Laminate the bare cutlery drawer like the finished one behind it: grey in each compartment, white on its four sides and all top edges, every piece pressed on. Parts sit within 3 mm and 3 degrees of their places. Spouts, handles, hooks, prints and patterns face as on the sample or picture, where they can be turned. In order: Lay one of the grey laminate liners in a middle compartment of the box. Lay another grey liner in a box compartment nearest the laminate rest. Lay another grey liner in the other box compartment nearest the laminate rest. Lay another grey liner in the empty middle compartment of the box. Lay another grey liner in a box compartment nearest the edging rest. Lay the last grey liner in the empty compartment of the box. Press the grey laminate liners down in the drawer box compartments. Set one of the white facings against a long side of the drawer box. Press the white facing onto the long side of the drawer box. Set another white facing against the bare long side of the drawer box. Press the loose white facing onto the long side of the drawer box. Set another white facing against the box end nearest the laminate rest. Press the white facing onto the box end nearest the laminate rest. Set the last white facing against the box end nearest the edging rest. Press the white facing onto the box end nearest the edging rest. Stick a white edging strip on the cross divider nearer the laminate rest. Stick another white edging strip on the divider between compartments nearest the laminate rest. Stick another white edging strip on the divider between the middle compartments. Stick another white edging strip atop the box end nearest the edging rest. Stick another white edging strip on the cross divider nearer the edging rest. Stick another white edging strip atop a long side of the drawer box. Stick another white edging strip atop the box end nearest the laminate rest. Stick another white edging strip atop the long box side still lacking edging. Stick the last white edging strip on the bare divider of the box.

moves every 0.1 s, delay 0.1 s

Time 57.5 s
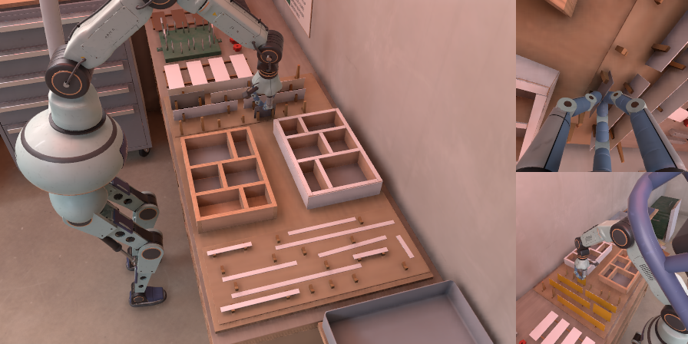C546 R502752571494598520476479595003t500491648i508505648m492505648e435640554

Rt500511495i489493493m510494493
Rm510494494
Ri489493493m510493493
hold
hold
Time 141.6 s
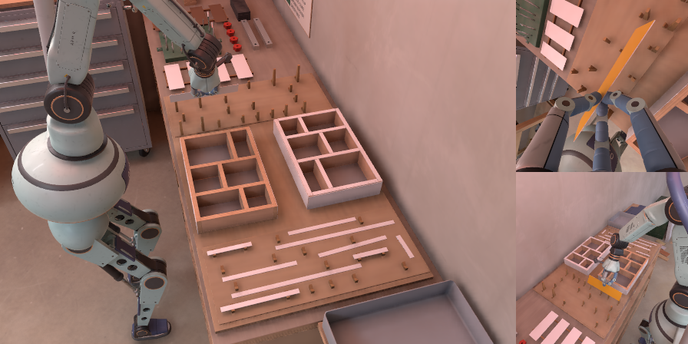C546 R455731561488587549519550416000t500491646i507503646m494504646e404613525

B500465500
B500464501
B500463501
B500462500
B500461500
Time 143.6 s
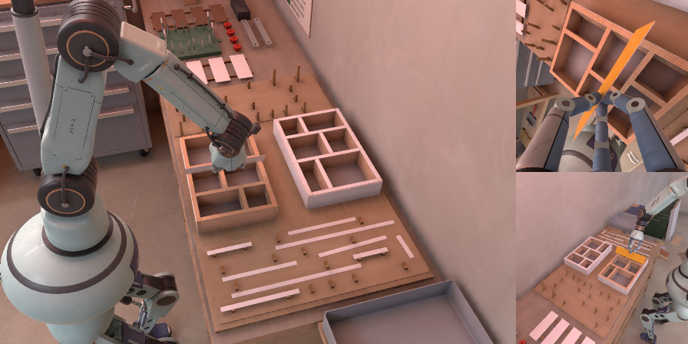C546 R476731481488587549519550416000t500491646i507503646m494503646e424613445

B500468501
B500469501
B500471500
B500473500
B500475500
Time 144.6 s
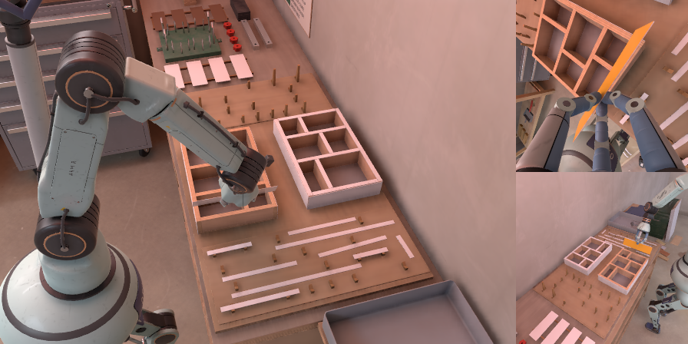C546 R483731453488586549519550416000t500491647i507503647m493503647e432613417

B500488500
B500490500
B500492500
B500495500
B500497500
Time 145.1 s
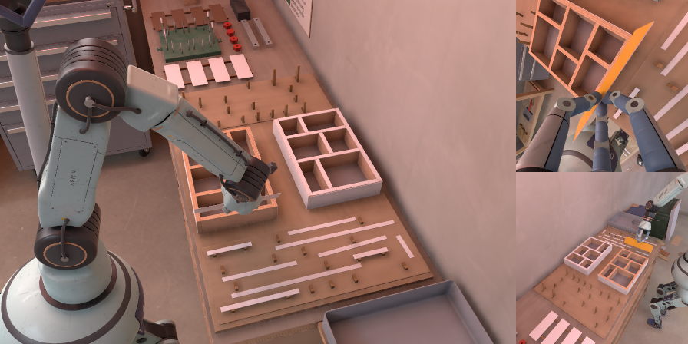C546 R485731448488586549519550416000t500491647i507503647m493503647e434613410

hold
hold
hold
R500510500
R501519501
R501522501
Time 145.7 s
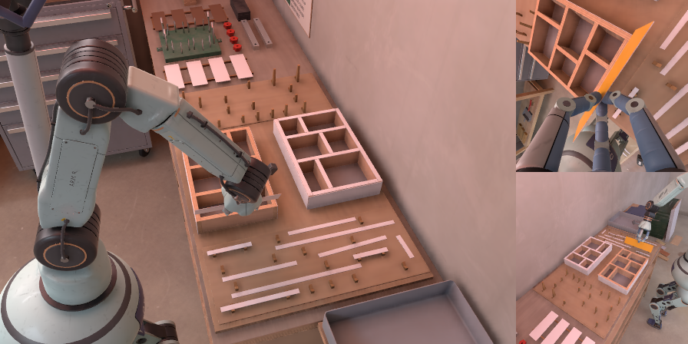C546 R485733448488586549519550416000t500491647i507503647m493503647e435613410

R500518500
R500511499
R500503500
hold
hold
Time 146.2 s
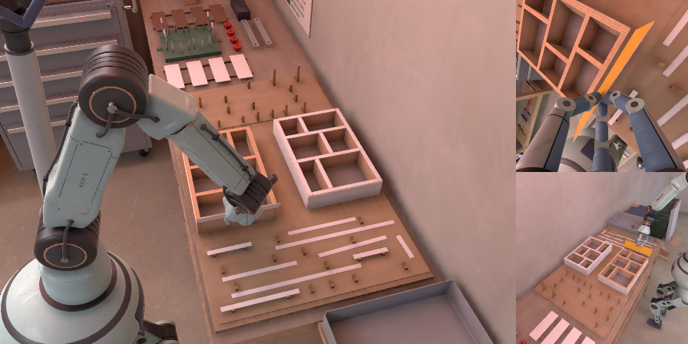C546 R485740448488586549519550416000t500491647i507503647m493503647e441616411

hold
R500510501500501500500t500512494
R500520503
R500525504
R500527505
R499525504
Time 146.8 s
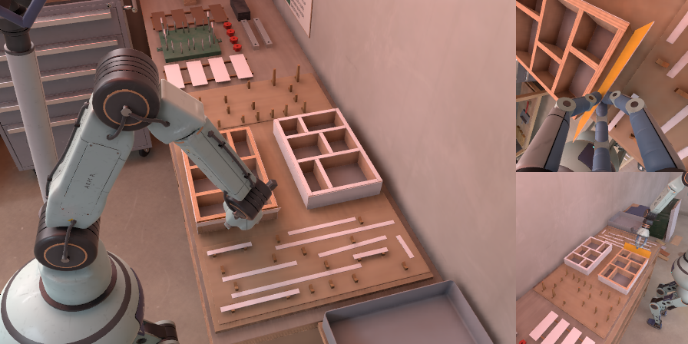C546 R485747449488586549519550416000t500491647i507503647m493503647e447619412

R499519503
R500513502
R500509502
hold
R500501500
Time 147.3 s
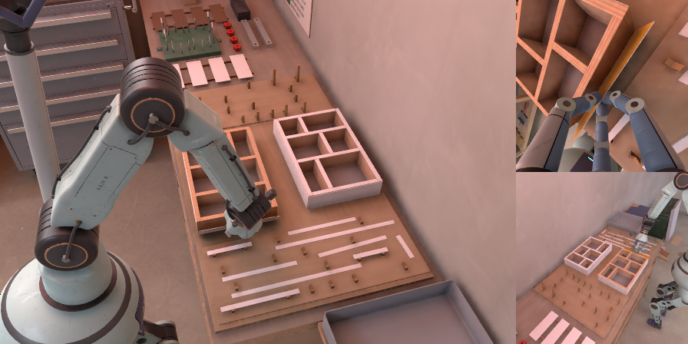C546 R485757451488586549519550416000t500491647i507503647m493503647e455624414

hold
hold
R500502500499500500500t500509495i495494496m504494497
R500503499498499499500t500503499i498498499m501498499
R500504499t500499500i501501500m499501500
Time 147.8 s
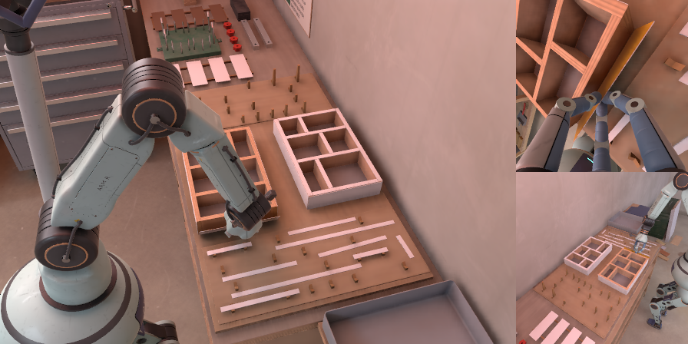C546 R485757450489587549519550415000t500491647i507503647m493503647e455624414

R500504500t500496500i503501500m497501500
R500504501t500494500i505502500m495502500
Rt500492500i507503500m493503500
Rt500492501
Rt500493501i503502500m497502500
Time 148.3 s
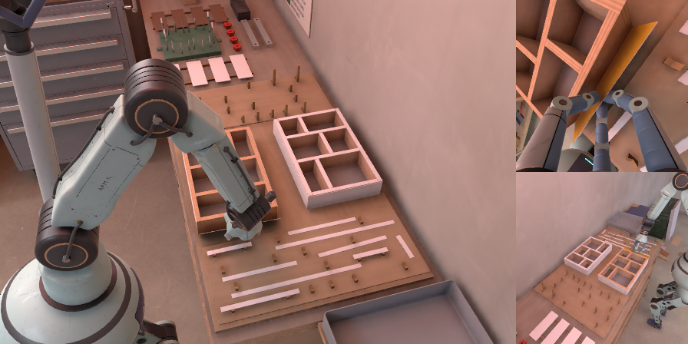C546 R485759450489587547520549415009t500488646i511506647m489506647e455625415

Rt500495501
Rt500497501
Rt500502500
Rt500504500
hold
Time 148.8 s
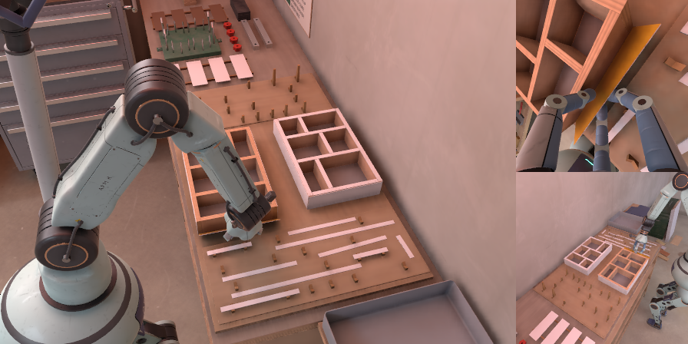C546 R485759450489587547520549415017t500482647i514508647m486508647e456625415

hold
R500497500503500501500
R500493500505500502500
R500492500506500501500
R500492501505500501500
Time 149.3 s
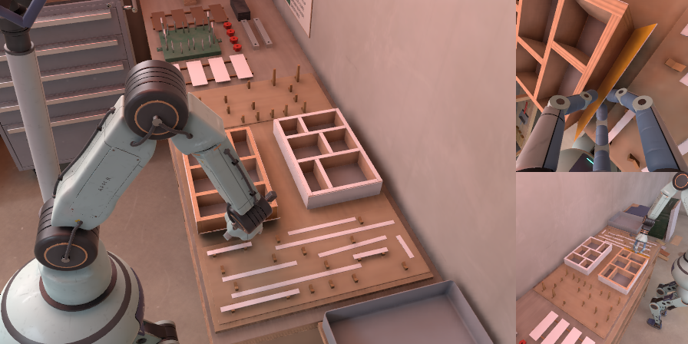C546 R485757450488585551519553417016t500484647i514508647m486508647e456625414

R499492503504500501500
R499493503503500501500
R499496502
hold
hold
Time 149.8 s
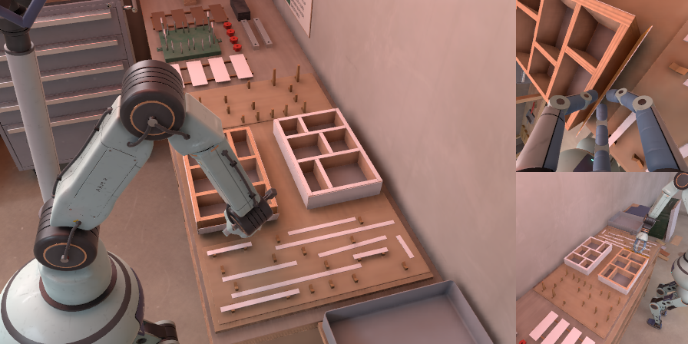C546 R485753452487582556518558420016t500484647i514508647m486508647e455624413

R499499503
R498498507
R498498509
R498500508
R499503505500499499500
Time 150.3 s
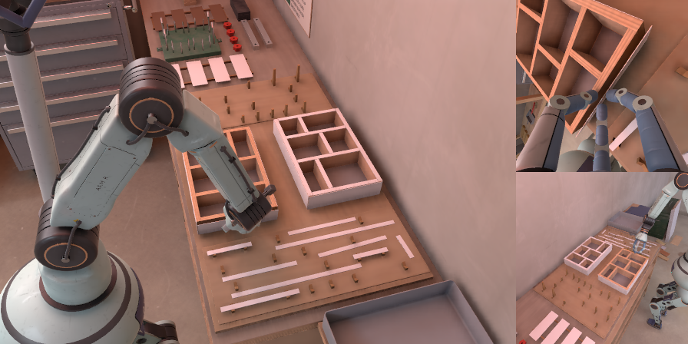C546 R484753455487582556518558420016t500484647i514508647m486508647e454624414

R500506502501497498500
R501507500501494496500
R502508500501492495500
R502508501501490493500t500503499
R502507502501487490500t500506499
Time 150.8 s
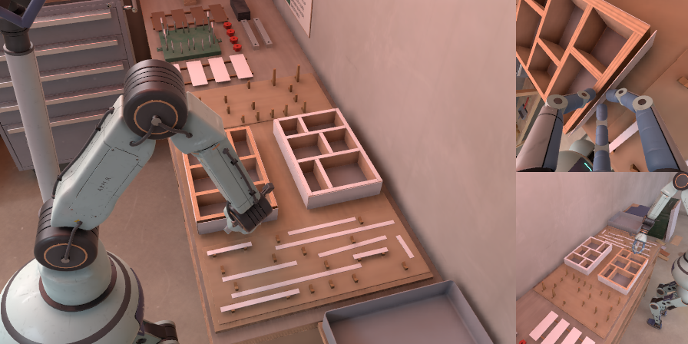C546 R485754455486581557532558425019t500479648i514508647m486508647e456625414

R502506503501485489500t500508498
R502506504501484489500t500509498
R502507503501483488500t500510497
R502507503501484488500t500511497
R501507502500490492500t500513496
